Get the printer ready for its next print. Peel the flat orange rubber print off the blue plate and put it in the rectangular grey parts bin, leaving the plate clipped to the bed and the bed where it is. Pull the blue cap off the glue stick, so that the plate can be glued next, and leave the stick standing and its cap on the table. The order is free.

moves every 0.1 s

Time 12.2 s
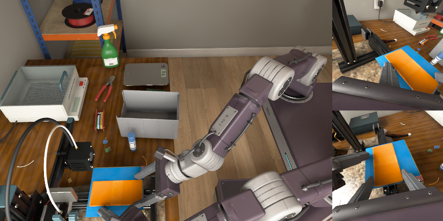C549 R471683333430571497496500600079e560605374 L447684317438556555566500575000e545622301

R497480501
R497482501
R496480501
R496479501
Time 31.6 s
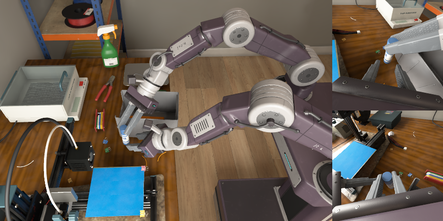C549 R456678385449571451430500572026e545597419 L464690382437566540554500584044e550599343

L489504507
L485505510
L484505511
L487504509
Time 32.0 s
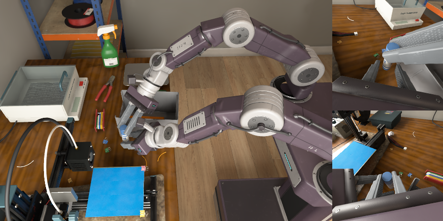C549 R456678385449571451430500572026e545597419 L457692386437566540554500584044e548606345

L492502505
L497500502
hold
L501499500
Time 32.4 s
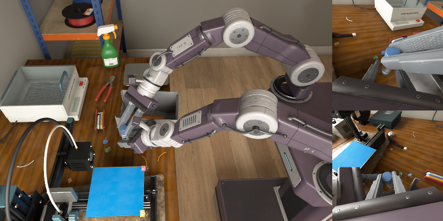C549 R456678385449571451430500572026e545597419 L455693388437566540554500584044e547609346

hold
hold
L501499499500500500468
hold
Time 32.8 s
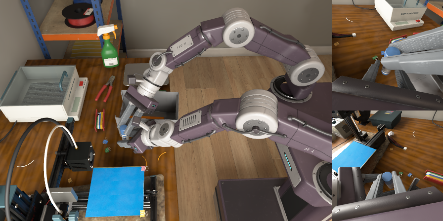C549 R456678385449571451430500572026e545597419 L455693388437566540554500584044e547609346

hold
L502499500
hold
hold
hold
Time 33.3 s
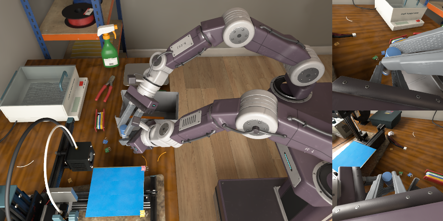C549 R456678385450571451430500572026e545597419 L455693388437566540554500584023e547609346

L502502500
L502505500
L502511499
L502517499
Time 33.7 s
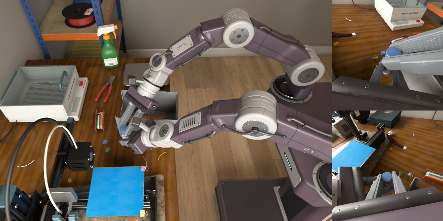C549 R456679385449571451430500572026e545597419 L455694388437566541554500584023e546610346

L502522499
L503526499
L501517500
L501513499
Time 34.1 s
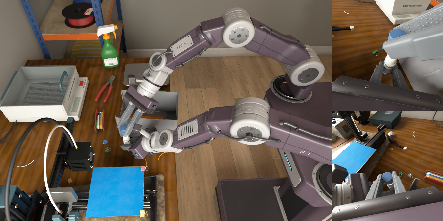C549 R456678385449571451430500572026e545597419 L455703388437566540554500584023e545616347

L502508499
L502505499
hold
hold
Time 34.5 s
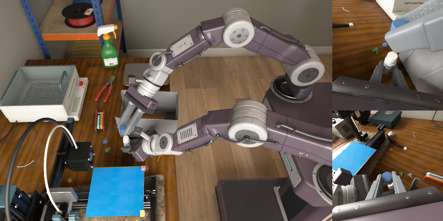C549 R456678385449571451430500572026e545597419 L455706388437566540554500584023e544618347

L502500499
hold
hold
L502500499500500500521
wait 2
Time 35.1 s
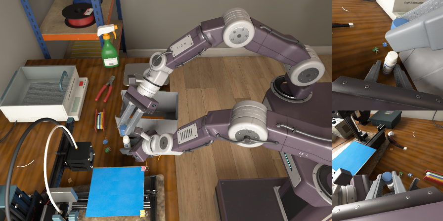C549 R456678385449571451430500572026e545597419 L455706388437566540554500584044e544618347

hold
R501496502 L503496499
R502490507 L506492497
R503483516500502500500 L511484493
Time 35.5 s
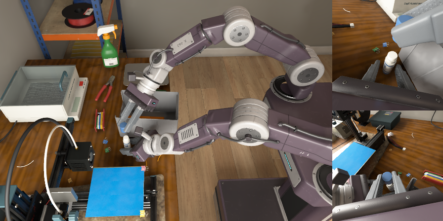C549 R456675387449571451431500572026e546596420 L456704387437566540554500584044e544617346

R504478528500504500500 L517475490
R502477539500505500500 L522467488
R499481545500505500500 L525460487
R497486548500506500500 L526457487
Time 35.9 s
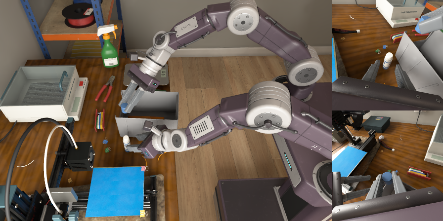C549 R456667405446571454436501577026e549591427 L465689381436566540554501584044e550600343

R495490549501506500500 L526459487
R494493550501506500500 L523468490
R494496550500506500500 L516480494
R494500550500506501500 L508491497
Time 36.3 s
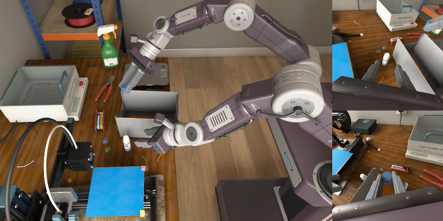C549 R453664426442571459443501582026e550593436 L473677378436566540554501584044e558586340

R493504550500506501500
R493510547501506501500
R494517544501506501500
R495526537501506501500
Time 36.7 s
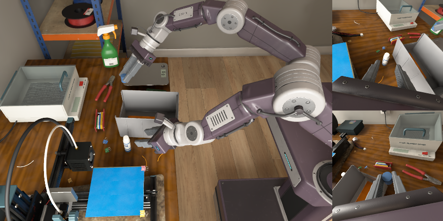C549 R450671447439570464450500587026e548601445 L473677378437566540554500584044e558585340

R496535529500506501500 L502499499
R497542520500506500500
R498547511500506500500 L501499499
R499548505501505500500
